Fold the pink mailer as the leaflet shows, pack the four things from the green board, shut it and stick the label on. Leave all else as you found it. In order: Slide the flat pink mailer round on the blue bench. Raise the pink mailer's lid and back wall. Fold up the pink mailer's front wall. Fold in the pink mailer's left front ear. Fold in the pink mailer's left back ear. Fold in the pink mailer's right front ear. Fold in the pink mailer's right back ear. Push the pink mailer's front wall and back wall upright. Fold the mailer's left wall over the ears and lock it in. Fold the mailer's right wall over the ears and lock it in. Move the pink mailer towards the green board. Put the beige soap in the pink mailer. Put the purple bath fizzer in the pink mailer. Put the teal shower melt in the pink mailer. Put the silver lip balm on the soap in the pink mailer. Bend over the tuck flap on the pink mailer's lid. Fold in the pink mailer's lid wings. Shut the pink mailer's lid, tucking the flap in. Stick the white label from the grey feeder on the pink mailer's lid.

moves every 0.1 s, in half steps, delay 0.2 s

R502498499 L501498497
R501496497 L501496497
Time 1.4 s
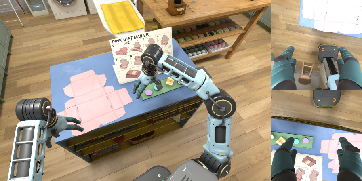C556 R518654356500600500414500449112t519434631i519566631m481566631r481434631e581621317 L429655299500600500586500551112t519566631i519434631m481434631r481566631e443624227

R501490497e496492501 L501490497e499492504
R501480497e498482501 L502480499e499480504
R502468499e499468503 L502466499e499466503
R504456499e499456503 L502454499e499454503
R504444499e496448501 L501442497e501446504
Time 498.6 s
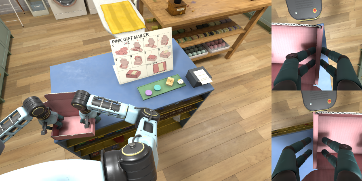C556 R443698332499600500401499484026t519479631i519521631m481521631r481479631e517655313 L395699324500600500401500484017t519518630i519486630m481485630r481517630e347652265

Rm500501500 Lt500501500m500497500r500502500
hold
Ri500501500 Lm500501500
hold
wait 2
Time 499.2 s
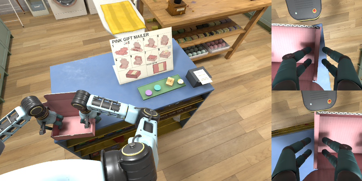C556 R443698332499600500401499484028t519478631i519522631m481522631r481478631e517655313 L394698324500600500401500484027t519521631i519479632m481479631r481522631e347652264

hold
R504500499 L503498497
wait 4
Rt500504500i500496500m500496500r500505500 Lt500496501i500506500m500506500r500495500
hold
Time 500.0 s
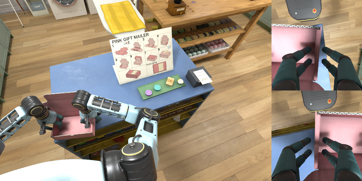C556 R444698332499600500401499484028t519478631i519522631m481522631r481478631e517655313 L394698324500600500401500484027t519521631i519479632m481479631r481522631e347652264

Rt500504500i500496500m500496500r500505500 Lt500495500i500506500m500506500r500495500
Rt500504500i500496500m500496500r500505500 Lt500494500i500506500m500506500r500495500
Rt500504500i500496500m500496500r500505500 Lt500494500i500506500m500506500r500495500
Rt500504500i500496500m500496500r500505500 Lt500494500i500506500m500506500r500495500
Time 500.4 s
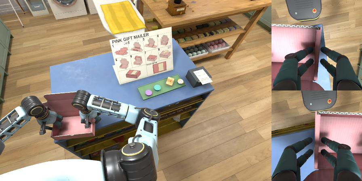C556 R444698332499600500401499484020t518482631i519518631m481518631r481483631e517655313 L394698324500600500401500484017t519517631i519484632m481485631r481517631e347652264

Rt500504500i500496500m500496500r500505500 Li500506500m500506500r500495500
Rt500504500i500496500m500496500r500505500 Lt500500499m500501499r500495500
Rt500504500i500496500m500496500r500505500 Lt500495498i500506497m500506497r500495498
Rt500504500i500496500m500496500r500501500 Lt500489495i500514493m500514493r500487494
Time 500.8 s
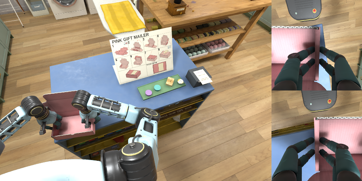C556 R444698332499600500401499484011t518487631i519514631m481514631r481488631e517655313 L394698324500600500401500484007t519512632i519489632m481489632r481513632e347652264

Rt500501500i500499500m500499500r500502499 Lt500484493i500521488m500522489r500480489
Rt500505497i500491496m500491496r500511495 Lt500484492i500523487m500523488r500478488
Rt500511494i500483491m500483491r500520490 Lt500485493
Rt500514493i500478489m500478489r500524488
Rr500522488
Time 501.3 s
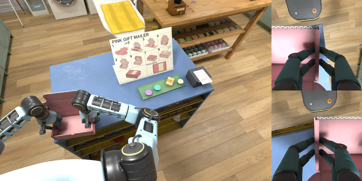C556 R444698332499600500401500484006t518490630i519512631m481512631r481490631e517655313 L394698324500600500401500484004t519511631i519491631m481491631r481511631e347652264

Ri500480490m500480490
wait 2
R499488498 L501488497
R501468497500498500500 L501468497
R505448496500494500500e504472524 L508448491502496499500
R513438496500488500500e514456531 L518438479502490499500e490478514
R523436494500482500500e526444536 L532436462500480500500e484468516
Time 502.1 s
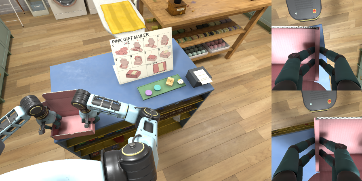C556 R444696332499600500401499484004t518491630i519511630m481511630r481491631e517655313 L394696324500600500401500484004t519511631i519491631m481491631r481511631e347651265

R533436491500474500500e536440532 L544436448500474500500e482458521
R532448489500474500500e535448524 L544448448500474500500e485464520
R525464492 L532466462e492476513
hold
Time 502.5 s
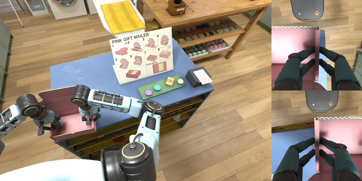C556 R448685331499600501404500473004t518491630i519511630m481511630r481491631e522646319 L400685318500600501404500473004t519511631i519491631m481491631r481511631e344646267

L508494491497496499500
hold
L501498497
hold
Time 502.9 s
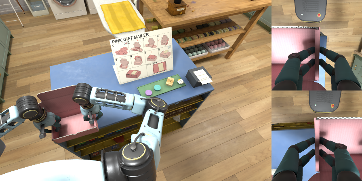C556 R449683331499600501405500469004t518491630i519511630m481511630r481491631e524644320 L402683315500600501405500469004t519511631i519491631m481491631r481511631e344644268

B501495502
B504484508
B508468517
B511456523
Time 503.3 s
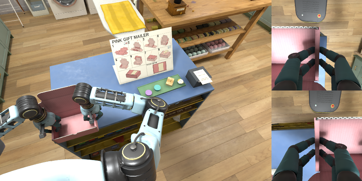C556 R450683331500600501405500469004t518491630i519511630m481511630r481491631e524644320 L402683315500600500405501469004t519511631i519491631m481491631r481511631e344644268

B511452524
B510459521
B507473514
hold
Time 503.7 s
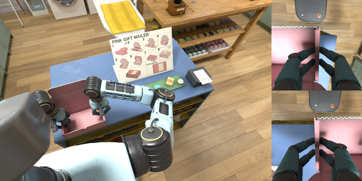C556 R461683342499600500407499462004t518491630i519511630m481511630r481491631e535644335 L415683323500600500407500462004t519511631i519491631m481491631r481511631e359644271

hold
Rt500511495
hold
hold
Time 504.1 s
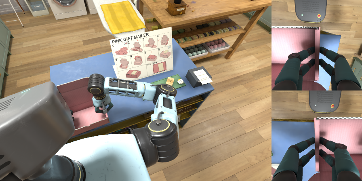C556 R461683342500600500408500461004t518491630i519511630m481511630r481491631e536644338 L414683323500600500408500461004t519511631i519491631m481491631r481511631e361644271

hold
hold
hold
R490508522500502500500 L489508525500502500500e498482513
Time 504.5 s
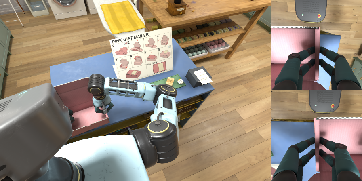C556 R461683342499600500408499461004t518491630i519511630m481511630r481491631e536644337 L415683323500600500408500461004t519511631i519491631m481491631r481511631e361644271

R482518548 L480518553e502476525
R475526571500504500500 L473526578500504500500
R473530578500504500500 L469530586
R473532572 L471532577502504499500
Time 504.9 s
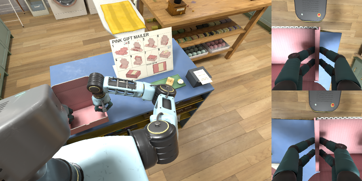C556 R459685348500600500407500462004t518491630i519511630m481511630r481491631e534643338 L413685329500600500407500462004t519511631i519491631m481491631r481511631e361642274

R479538557503504501500 L476538563502504499500
R485544539 L484544541
R494548521 L493548523503502501500
R498546507 L499546509
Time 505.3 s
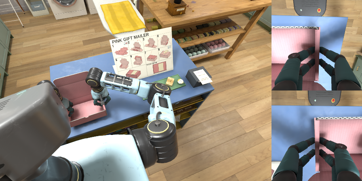C556 R456690357500600500407500464004t518491630i519511630m481511630r481491631e530643339 L409690339501600499407500464004t519511631i519491631m481491631r481511631e363641277

R501540502 L501538502
L499526498
R499512498
hold
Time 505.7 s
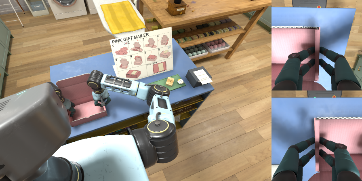C556 R455697359499600500407500465004t518491630i519511630m481511630r481491631e529646338 L408698341500600500406500465004t519511631i519491631m481491631r481511631e365644278

hold
R501500497 Lt500486494i500523487m500521489r500478488
hold
Rt500508497i500484493m500484493r500517492 Lt500490496i500518491m500516492r500483491
Rt500503499i500495498m500495498r500506498 Lt500496499i500506498m500506498r500494498
Rt500499500i500501500m500501500r500499500 Lt500501500i500499500m500499500r500501500
Rt500497500i500503500m500503500r500497500 Lt500503500i500497500m500497500r500503500
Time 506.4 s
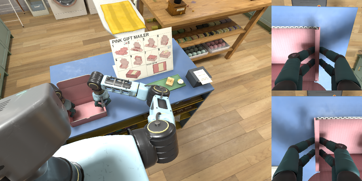C556 R455698359499600501407499465005t518490630i519511631m481512631r481490631e529646337 L408698341500600500407500465005t519511631i519490631m481490631r481511631e365644277

Rt500495500i500505500m500505500r500495500 L501500497t500505500i500495500m500495500r500505500
Rt500482500i500518500m500518500r500480499 Lt500517499i500481499m500481499r500517499
R501498497t500481500i500519500m500518500r500480499 L501498497t500518500i500479500m500480500r500519500
Rt500486500i500514500m500514500r500484499 Li500484500m500484500r500514500
R501498496i500506500m500506500r500493500 L501496497t500506500i500493500m500493500
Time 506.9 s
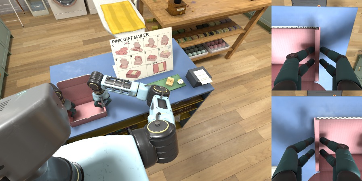C556 R455698359499600501407499464018t518483630i519517631m481517631r481484631e529646337 L408698341500600500406500465018t519518631i519484632m481484631r481517631e365644277

R501498496499502498500 L501494497t500501500
L501492497500502500500m500499500
Rt500499501 L499490498
R501496497 L499486498
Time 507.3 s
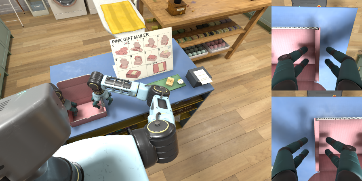C556 R455698359499600501406500465045t519470630i519531631m481531631r481469631e529646337 L408698341500600500406500465046t519531631i519469631m481470631r481531631e365644277

L499484498
R501494497 L501480497
R501492497 L501476497
R501488497 L501470496
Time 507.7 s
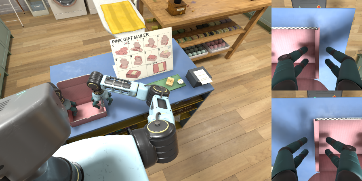C556 R455698359500600500406500465046t518469631i519531631m481531631r481469631e529646337 L408696341500600500406500465046t519531631i519469631m481469631r481531631e365643278

R501486497 L498456492
R501484497 L491440484
R501484497 L477430468
R499482498 L464428447
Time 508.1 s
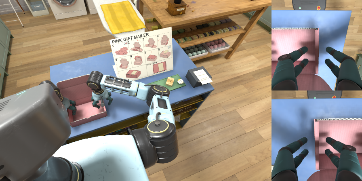C556 R455696358500600500406500465046t518469631i519531631m481531631r481469631e529645338 L408691341500600500406500465046t519531631i519469631m481469631r481531631e364641278

R499478498 L448430426
R501474496 L441434416
R507460496 L455452433
R516444492
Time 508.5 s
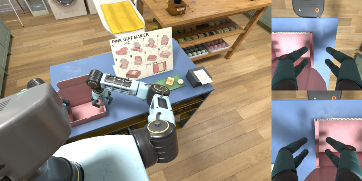C556 R455694358500600500406500465046t518469631i519531631m481531631r481469631e529645338 L404681335500600501406500465046t519531631i519469631m481469631r481531631e359638273

R541434489 L490488482
R565430485
R588430480e583454502
R599434476e594446497
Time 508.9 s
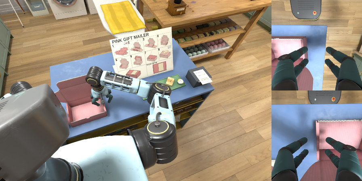C556 R458685357500600501406500465046t518469631i519531631m481531631r481469631e533642339 L398675326500600501406501465046t519531631i519469631m481469631r481531631e353636266

R577452479e574456495
R548472486
L499500498
hold
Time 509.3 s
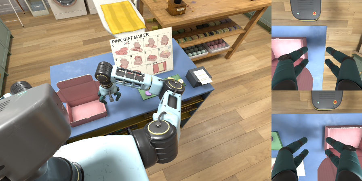C556 R471676354499600501406500465046t518469631i519531631m481531631r481469631e546635338 L398675326500600500406500465046t519531631i519469631m481469631r481531631e353636266

hold
hold
R540504519500510500500t500494500i500506500m500506500r500494500
R579510541500518500500t500484500i500516500m500516500r500484500
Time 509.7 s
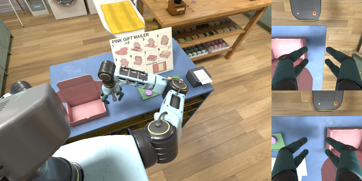C556 R473675354500600500406500465046t518469631i519531631m481531631r481469631e546635338 L398675326500600500406500465046t519531631i519469631m481469631r481531631e353636266

R615516561500526500500
R628518570502530499500
R633518572502530499500
R631518573504532499500
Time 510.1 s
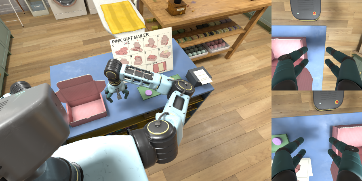C556 R484677360500600500404500474073t518455632i519544631m481543631r481456631e557632333 L398675326500600500406500465046t519531631i519469631m481469631r481531631e353636266

R631518573502532499500
R631518573502532499500m500501500
R633516572502530499500
R633516572504530499500
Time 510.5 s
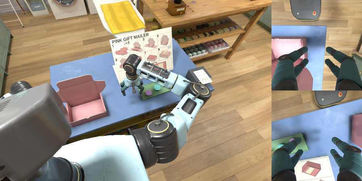C556 R501680371500600501401500488077t518453631i519546631m481546631r481453631e565629328 L398675326500600500406500465046t519531631i519469631m481469631r481531631e353636266

R633516572504530499500
R631516573504532499500
R631518571504532499500
R631518571504532499500
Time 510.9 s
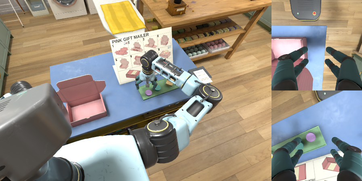C556 R524683384500600501400500506077t518453631i519546631m481547631r481453631e572624322 L398675326500600500406500465046t519531631i519469631m481469631r481531631e353636266

R631518571504530499500
R631518571503530497500
R629518573501530497500
R622516570502530499500
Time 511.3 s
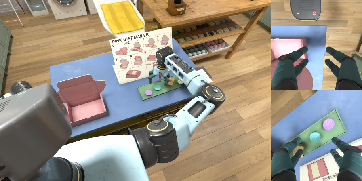C556 R544686395500600502403499523078t518453631i519546631m481547631r481453631e572624323 L398675326500600500406500465046t519531631i519469631m481469631r481531631e353636266

R590512548502522499500
R550506526
hold
hold
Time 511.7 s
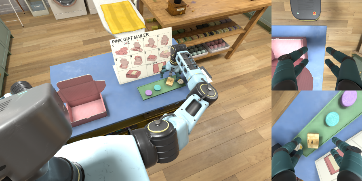C556 R561688405500600502407499536078t518453631i519546631m481547631r481453631e568626327 L398675327500600500406500465046t519531631i519469631m481469631r481531631e353636266

hold
hold
hold
hold
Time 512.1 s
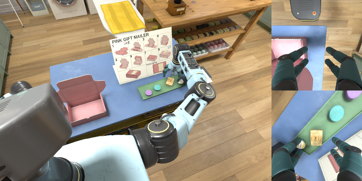C556 R564689406501600503407499538078t518453631i519546631m481547631r481453631e567627328 L398675326500600500406500465046t519531631i519469631m481469631r481531631e353636266

R497498497
R496496495
hold
R497496497
hold
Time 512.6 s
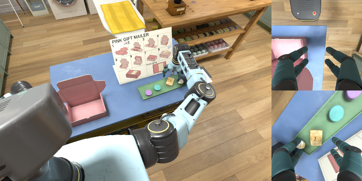C556 R563689406501600503407500538078t518453631i519546631m481547631r481453631e567627328 L398675326500600500406500465046t519531631i519469631m481469631r481531631e353636266

hold
R499520498500502500500t500504500i500495500m500495500r500505500
R499542498e489510506
R499558496t500504500i500495500m500495500r500505500
R499560496t500504500i500495500m500495500r500505500
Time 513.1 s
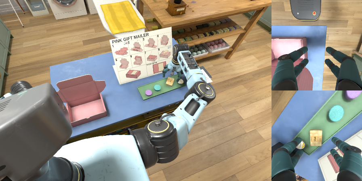C556 R563690406501600503408500538074t518454631i519545631m481545631r481455631e567627328 L398675326500600500406500465046t519531631i519469631m481469631r481531631e353636266

R499556496t500504500i500495500m500495500r500505500
R499548496t500504500i500495500m500495500r500505500
R499532498t500505500i500495500m500495500r500505500
R499518496t500505500i500495500m500495500r500505500
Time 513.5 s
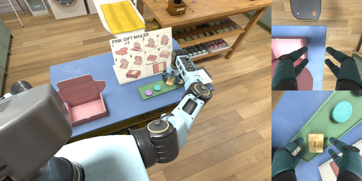C556 R563699406501600503408500539064t518459631i519539631m481539631r481460631e565629329 L398675326500600500406500465046t519531631i519469631m481469631r481531631e353636266

R499508498t500505500i500495500m500495500r500505500
R499504498t500505500i500495500m500495500r500505500
Rt500505500i500495500m500495500r500505500
Rt500505500i500495500m500495500r500505500
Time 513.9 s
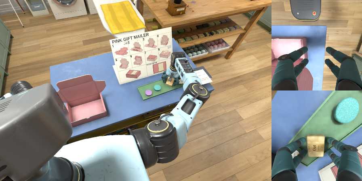C556 R563703406501600503408500539053t518465631i519534631m481534631r481466631e563631329 L398675326500600500406500465046t519531631i519469631m481469631r481531631e353636266

Rt500505500i500495500m500495500r500505500
Rt500505500i500495500m500495500r500501500
Rt500501500i500499500m500499500r500501500
Rt500505499i500493499m500493499r500507499
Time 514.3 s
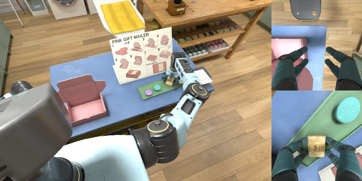C556 R563703406501600503408500539044t518470631i519530631m481530631r481470631e563631329 L398675326500600500406500465046t519531631i519469631m481469631r481531631e353636266

R499494496t500508498i500487497m500487497r500514497
R499472496t500511497i500484496m500484496r500517496
R496448495
R479432488502498499500
R455430477500494500500i500484496r500514497
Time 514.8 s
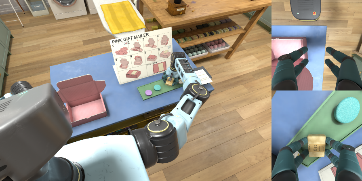C556 R563702406501600503408500539041t519471631i519529631m481528631r481471631e563631329 L398675327500600500406500465046t519531631i519469631m481469631r481531631e353636266

R420446463500488500500
R393464449498482501500
R373480441498478501500
R366486437498478501500
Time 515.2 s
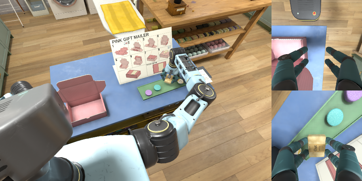C556 R558693404501600504407500537041t519472631i519529631m481528631r481471631e568627326 L398675326500600500406500465046t519531631i519469631m481469631r481531631e353636266

R361488436498476501500
R361488436498476501500e489506510
R361490434498476501500e480510517
R361490436498476501500
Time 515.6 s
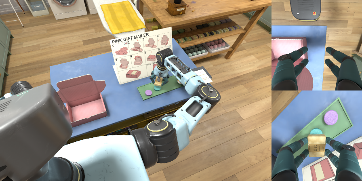C556 R536690394501600503403500524041t519472631i519529631m481528631r481471631e570627324 L398675326500600500406500465046t519531631i519469631m481469631r481531631e353636266

R361490436498478501500
R361488436498478501500
R361488436498478501500
R361488436498476501500
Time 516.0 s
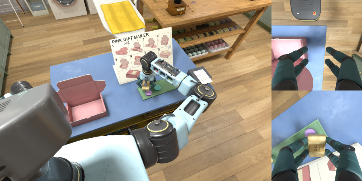C556 R518689386501600503401501514041t519472631i519529631m481528631r481471631e567629326 L398675326500600500406500465046t519531631i519469631m481469631r481531631e353636266

R362488438498476501500
R362488438498476501500
R362488438499476503500
R364490437499478503500e409524536
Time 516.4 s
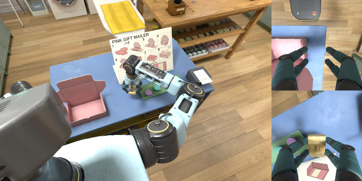C556 R494687375501600502400501500041t519472631i519529631m481528631r481471631e556635333 L398675326500600500406500465046t519531631i519469631m481469631r481531631e353636266

R364488437499478503500e402518534
R364488437498476501500
R364488437498476501500
R364490437498476501500
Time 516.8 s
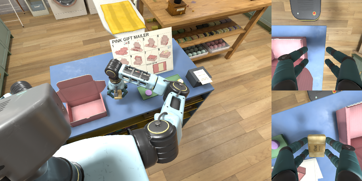C556 R475686367501600501401501489041t519472631i519529631m481528631r481471631e545638337 L398675326500600500406500465046t519531631i519469631m481469631r481531631e353636266

R364488437501478502500
R365490435501478502500
R366488437501478502500
R373490439498478501500
